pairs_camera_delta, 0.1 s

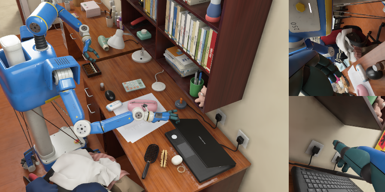R 166 160 1761, 61 50 62, 79 -27 -56, 0, tips 65 96 80, 23 80 105, 4 84 111. L -342 -264 2074, 73 68 12, 44 -59 67, 37, tips 15 -21 124, 21 -72 125, 4 -73 125. Camera 1399, 1 -75 -66

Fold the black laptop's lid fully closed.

R: position x=-16 y=+37 z=+24 rotation rx=+0.3 ry=-0.8 rz=+2.0 thumb thumb_x=+0 thumb_y=+0 thumb_z=+0 index index_x=+0 index_y=+0 index_z=+0 middle middle_x=+0 middle_y=-1 middle_z=+0 | L: position x=+0 y=+0 z=+0 grip=+1 thumb thumb_x=+1 thumb_y=+0 thumb_z=+0 index index_x=+0 index_y=+0 index_z=+0 middle middle_x=+1 middle_y=+0 middle_z=+0
